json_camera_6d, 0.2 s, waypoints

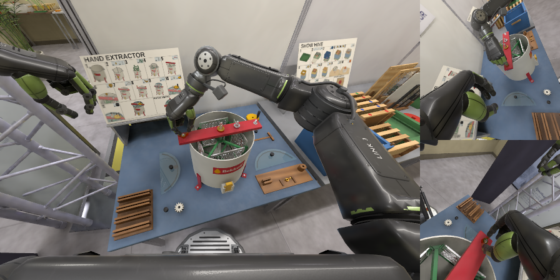R -88 -32 479, 1 64 77, -90 33 -26, 8, tips 15 31 124, 15 64 125, 7 44 74, -10 40 66, -22 39 59. L -298 -68 321, 0 64 77, -77 49 -42, 15, tips 15 -32 124, 23 -62 125, 6 -62 125, -10 -40 66, -22 -39 60. Base. Camera 1397, 0 -64 -77
{"right": {"position": [-0.088, -0.032, 0.479], "rotation": [0.427, 0.694, -0.580, -0.904, 0.335, -0.265], "gripper": 0.008, "thumb": [0.015, 0.031, 0.124], "index": [0.015, 0.064, 0.125], "middle": [0.007, 0.044, 0.074], "ring": [-0.010, 0.040, 0.066], "little": [-0.022, 0.039, 0.059]}, "left": {"position": [-0.298, -0.068, 0.321], "rotation": [0.644, 0.588, -0.489, -0.765, 0.491, -0.417], "gripper": 0.015, "thumb": [0.015, -0.032, 0.124], "index": [0.023, -0.062, 0.125], "middle": [0.006, -0.062, 0.125], "ring": [-0.010, -0.040, 0.066], "little": [-0.022, -0.039, 0.060]}, "base": [0.000, 0.000, 0.000]}

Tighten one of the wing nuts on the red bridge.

{"right": {"position": [-0.093, -0.034, 0.481], "rotation": [0.734, 0.520, -0.436, -0.679, 0.571, -0.462], "gripper": 0.009, "thumb": [0.015, 0.030, 0.125], "index": [0.014, 0.065, 0.125], "middle": [0.007, 0.044, 0.074], "ring": [-0.010, 0.040, 0.066], "little": [-0.021, 0.039, 0.059]}, "left": {"position": [-0.299, -0.068, 0.320], "rotation": [0.644, 0.588, -0.489, -0.765, 0.491, -0.416], "gripper": 0.015, "thumb": [0.015, -0.032, 0.124], "index": [0.023, -0.062, 0.125], "middle": [0.006, -0.063, 0.125], "ring": [-0.010, -0.040, 0.066], "little": [-0.021, -0.038, 0.059]}, "base": [0.000, 0.000, 0.000]}
